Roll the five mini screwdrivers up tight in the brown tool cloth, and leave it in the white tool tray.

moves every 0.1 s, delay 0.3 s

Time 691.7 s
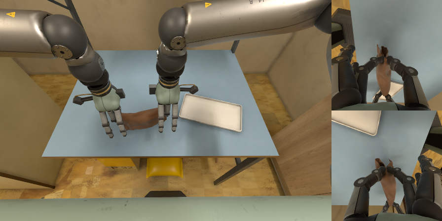C555 R499616331492600500510500401000t500489645i523577646m500506647r477578645e570523317 L456616327504600507490494599000t500507645i523422645m500490646r477422645e383524299

R498499499500501499500
hold
hold
hold
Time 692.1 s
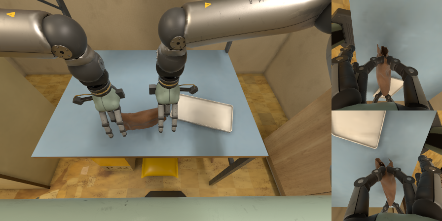C555 R499616331492600500510500401000t500489645i523577646m500506647r477578645e573523317 L456616327504600507490494599000t500507645i523422645m500490646r477422645e385524299

hold
hold
hold
hold
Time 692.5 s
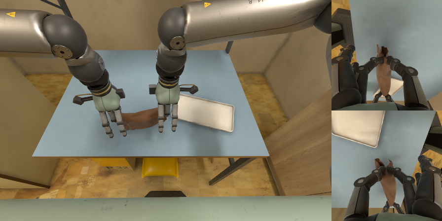C555 R499616331493600500510500400000t500489645i523577646m500506647r477578645e574523317 L456616327505600507490494599000t500507645i523422645m500490646r477422645e387524299

hold
hold
hold
hold
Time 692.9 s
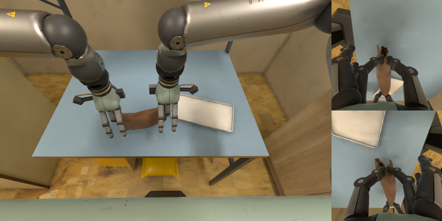C555 R499616331493600500510500400000t500489645i523577646m500506647r477578645e574523317 L456616327505600507490494599000t500507645i523422645m500490646r477422645e387524299

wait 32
R507499502500501500500 L507499504500501500500e507494504
R514499506501502500500 L514499509500502499500e516490508
R519499508501503500500 L518499512500503499500e516490509
R520500508500503500500 L518499512500503499500
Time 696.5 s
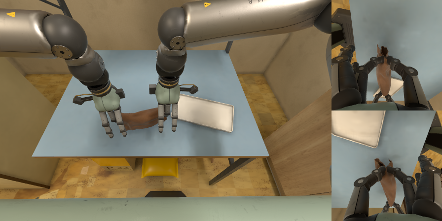C555 R499616331493600500510500400000t500489645i523577646m500506647r477578645e574523317 L456616327505600507490494599000t500507645i523422645m500490646r477422645e387524299

R524500508500504500500 L522499513500504499500
R529499508500506500500 L528499515500505499500
R531499508500506500500e525498491 L531499517501506499500
R532500508500506500500e522491489 L531500517501506499500
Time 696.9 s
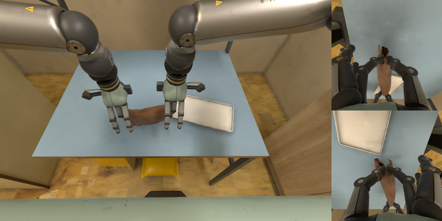C555 R506616335493600500506501400000t500489645i523577646m500506647r477578645e579523316 L462616332506600506494494600000t500507645i523422645m500490646r477422645e393520303

R532500508500506500500e521492489 L530500516500506499500
R531500508500507500500e521498490 L531499516500506499500
R531500508500507500500 L531499517501506500500
R532500508501506500500 L530500517501506500500
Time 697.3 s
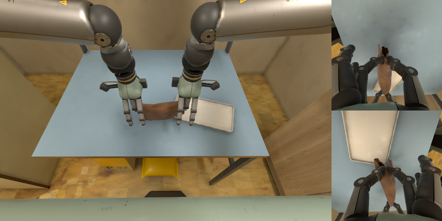C555 R519616338493600501497501400000t500489645i523577646m500506647r477578645e589522312 L475616339508600506502494600000t500507645i523422645m500490646r477422645e404520309

R531499508501506500500 L530500516500506499500
R531499508500506499500 L530500516500506499500
R531500508500507499500 L530499516500506499500
R530500508500507500500 L529500516501506499500
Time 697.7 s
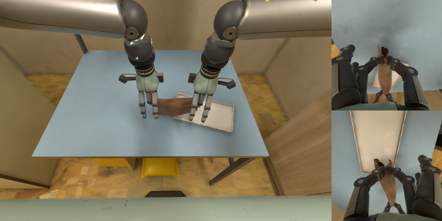C555 R533617342493600502487501401000t500489645i523577646m500506647r477578645e600522307 L488617347508600505512494599000t500507645i523422645m500490646r477422645e418520315

R531499508500507500500 L529500517501506499500
R530500508500506500500e513501490 L529500517500506499500
R526501507501504499500 L529500515500506499500
R522502506502503499500 L527500513501505499500
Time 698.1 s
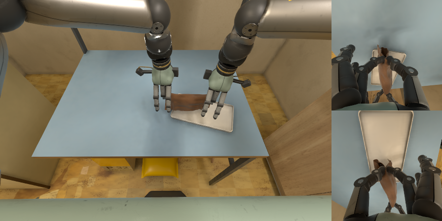C555 R546617346493600502477501403000t500489645i523577646m500506647r477578645e608524302 L502617354510599503521495598000t500507645i523422645m500490646r477422645e432522318

R518502505502501499500 L522501510502502499500
R516503505502500499500 L518503508503501499500
R515504504502500499500 L516504506503500499500
R514504503503500499500 L516504504503500499500
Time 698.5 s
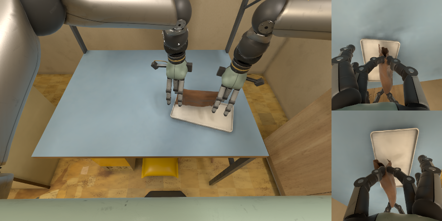C555 R558618350494600504471502404000t500489645i523577646m500506647r477578645e613525297 L515617361511599502529495596000t500507645i523422645m500490646r477422645e447524319

R509506501503500499500 L514505502503500499500
R505508497503500499500 L510507500503500499500
R500509494503500499500 L503509496503500498500
R498508492 L498510493503500498500
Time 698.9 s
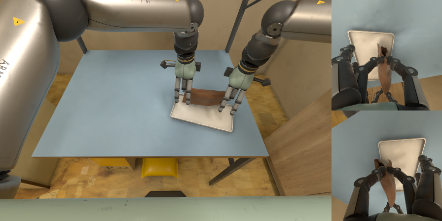C555 R566620352495600507471505405000t500489645i523577646m500506647r477578645e617527294 L523619364512599506529491595000t500507645i523422645m500490646r477422645e455527318

R496507490 L496508490502500499500
R496506489 L497507488
R497505489 L496505488
R497504489 L496505488499500500500
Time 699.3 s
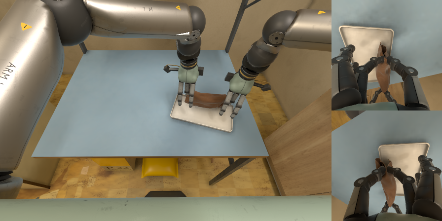C555 R567624351496599511471509405000t500489645i523577646m500506647r477578645e619529293 L525624364514599510529486595000t500507645i523422645m500490646r477422645e454529319

R495503488499500501500 L495504487
R495503489 L495504488
R497502493 L497502493
R499500497 L499500496
